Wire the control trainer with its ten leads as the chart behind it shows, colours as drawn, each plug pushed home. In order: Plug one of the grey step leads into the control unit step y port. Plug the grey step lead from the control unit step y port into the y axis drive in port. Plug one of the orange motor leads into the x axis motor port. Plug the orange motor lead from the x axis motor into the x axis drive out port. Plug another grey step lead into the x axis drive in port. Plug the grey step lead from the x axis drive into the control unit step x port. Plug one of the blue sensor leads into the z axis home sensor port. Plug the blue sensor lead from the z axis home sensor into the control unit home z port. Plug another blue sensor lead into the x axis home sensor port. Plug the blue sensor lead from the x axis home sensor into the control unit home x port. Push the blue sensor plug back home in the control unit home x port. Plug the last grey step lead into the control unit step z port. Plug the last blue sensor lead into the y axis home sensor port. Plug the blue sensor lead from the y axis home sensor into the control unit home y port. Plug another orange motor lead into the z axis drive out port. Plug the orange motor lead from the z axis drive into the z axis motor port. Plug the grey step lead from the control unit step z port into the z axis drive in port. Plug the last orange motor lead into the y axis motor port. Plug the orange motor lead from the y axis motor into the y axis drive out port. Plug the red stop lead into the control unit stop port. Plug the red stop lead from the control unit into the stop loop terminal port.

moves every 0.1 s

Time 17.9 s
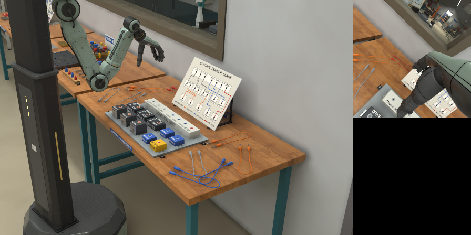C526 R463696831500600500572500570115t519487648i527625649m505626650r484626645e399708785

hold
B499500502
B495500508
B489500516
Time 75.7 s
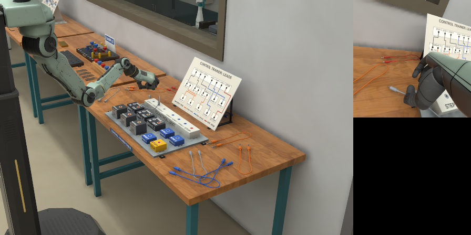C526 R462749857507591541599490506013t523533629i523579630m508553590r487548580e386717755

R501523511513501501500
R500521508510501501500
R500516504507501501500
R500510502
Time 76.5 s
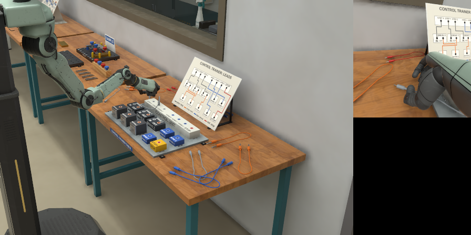C526 R462758861506584553600491503013t523533629i523579630m508553590r487548580e385719752

hold
hold
R500503503t500501500i500499500
R500507506t500502500
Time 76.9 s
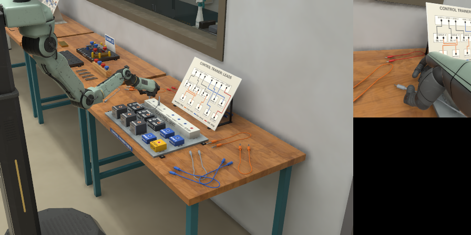C526 R462758862506584553600491503013t523534629i523579630m508553590r487548580e385719752

R500511511t500504499i500496499m500500499r500500499
R500514514t499500500i500499501r499500500
R500516513t500499500i500499500r499500500
R500515511t500505498i501495498m500500498r500500498
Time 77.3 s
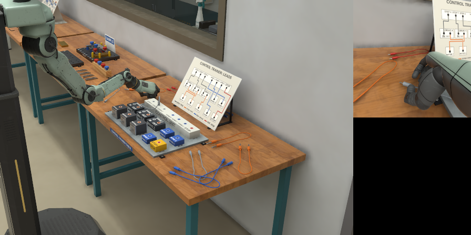C526 R462765867506584553600491503010t522535629i523577630m508553589r486548580e387715757

R500512506500501501500t500501500i500499500m500500501r501500500
R500509503i500499500m500500501
R500508500500500500500t500503499i500497499m500500499r500500499
R500506499t500499500i500499500m499500500r500500501
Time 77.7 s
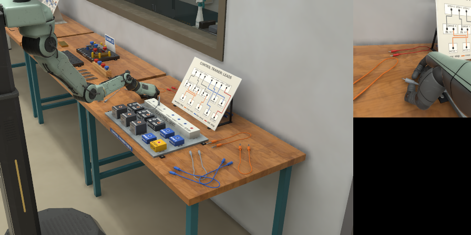C526 R462769869506584553600492503005t523539627i524573629m508553588r487548579e387713759

R501504499t500499501i500501501m500500501
Rt499498502r500500501
Rt499498502
hold
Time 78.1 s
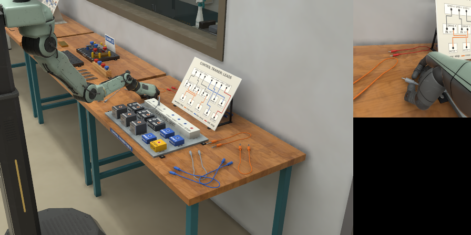C526 R462768869506584553600492503007t523538628i524575630m508553590r487548580e388713759

hold
Rt499502501i500497500
Rt499504501i500495500
hold
Ri501495500
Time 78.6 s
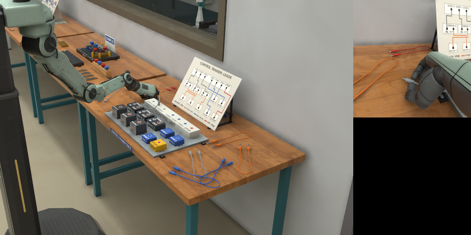C526 R462768869506584553600492503002t523541628i524572631m508553590r487548580e388713759

Rt499502500i501495500
Ri501495500
Rt499500500i500499499
Rt499503499i500496498m500500497r500500497
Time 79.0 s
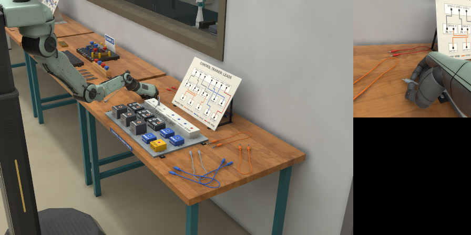C526 R462768869506584553600492503000t523542628i525567631m508553590r487548580e388713759

Rm500499496r500500496
hold
Rm500500496r500500496
Rm500500496
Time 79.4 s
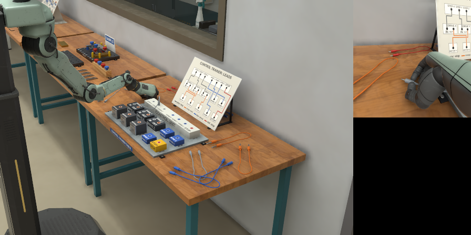C526 R462769869506584553600492503000t523542628i525567630m508552585r487548575e388713759

Rm500500496r500500497
R500503499t500506498i501495497m500500496r500501497
R500501499t500509496i502491495
R500499499t500511495i502490494m500501497r500501498
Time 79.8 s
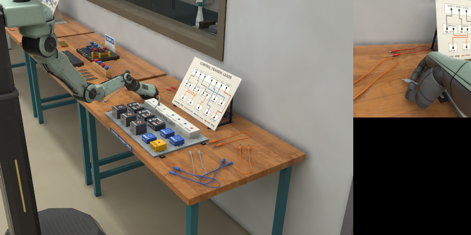C526 R462768869506584553600492503000t523542628i525567630m508552580r487549571e387713759

R501497499m500501497r500501498
R501493500t500508497i501492496m500501497r500501498
R500490500t500505498i501495498r500501498
R499490500r500501498
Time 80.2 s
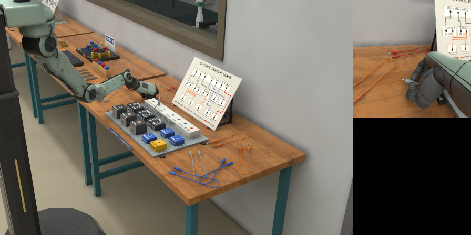C526 R462766868506584553600492502000t523543628i525567631m508554577r487550569e387714759

R500490500
R500491500
R500493500
R500495500
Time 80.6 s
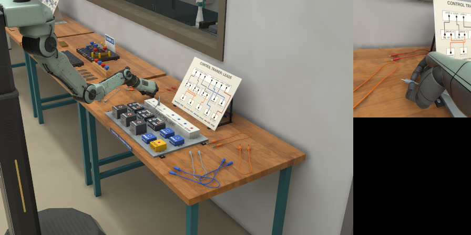C526 R462762868506584553600492503000t522543628i525567631m508554576r487551567e387714758

hold
hold
hold
R500495498i501494497
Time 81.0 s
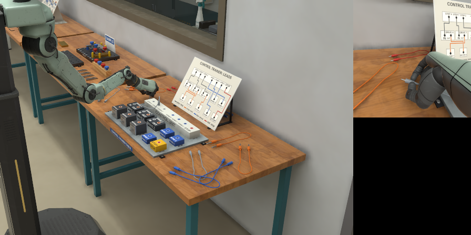C526 R462762869506584553600492503000t522543628i525567631m508554576r487551567e387714758

R500489495t501507497i501493496
R499483489
R499479482i502492496
R498476473499499499500t501508497
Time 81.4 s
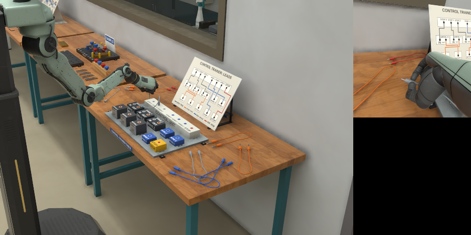C526 R462756865506584553600491502000t522543628i525567631m508554576r487551567e386717754

R498475467498499499500t501510496i502490495
R498478464496497498500t501512494i501489493
R498483464494496496500t502513493i502487492
R497489467491494494500t502514492i503486491
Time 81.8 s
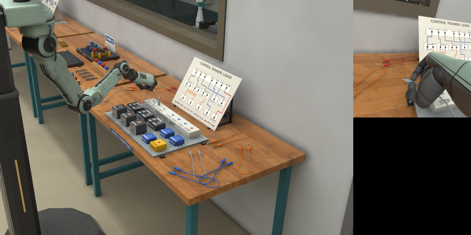C526 R461745848508587549599487507000t523543629i525567631m508554576r487551567e383723744

R498492471489492492500t502516491i503484490
R499494474488492492500
R499495477487492492500
R498496480487491491500
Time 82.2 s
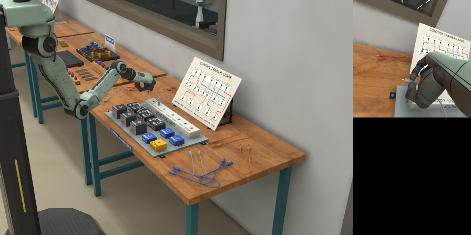C526 R461742836514593535595478521000t523543629i527567631m508554576r487551567e380726738

R498496481487491491500t501514492i501486491m500501499r500501500
R499497482487492491500t501512494i500488493
R499497483487492491500t501508496i500491495r499501499
R498498483488492491500t501507497i502493496
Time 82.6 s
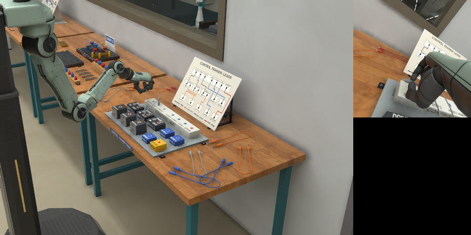C526 R461741827524595519587470539000t523543629i525567631m508555575r486552567e378728734

R498499483488492491500
R499498484487492492500r500500501
R499498485487492492500
R499499485488491491500
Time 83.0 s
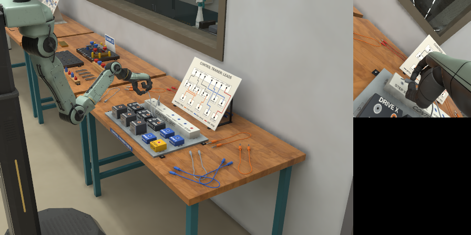C526 R461740820534594506578468553000t523543629i525567631m508555575r486552567e375730731

R499499485488491491500
R498499485487492491500t501508496i501492495
R498499486487492491500i501492496
R499500486488492491500t501507497
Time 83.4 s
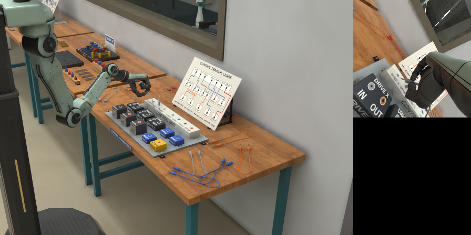C526 R460739812549587493564470571000t523543629i525567631m508555575r486552567e372732726

R499500486488492491500
R498500487487492491500
R498499487487492491500
R499500487488492492500
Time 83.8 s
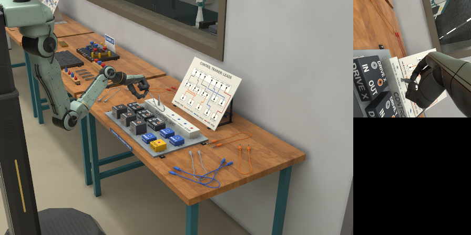C526 R461739807560578485552475582000t523543629i525566631m508555575r486552567e369733721

R499501488488492492500
R499501488488491491500
R498502488487491491500
R498501489488492491500
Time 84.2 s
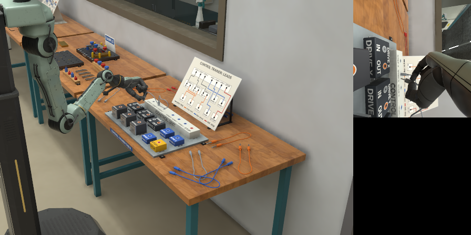C526 R461739800574564480536487592000t523543629i525566631m508555575r486552567e365734716

R499501489489493492500
R499502490490494493500
R499502493492495494500
R500501495495496496500
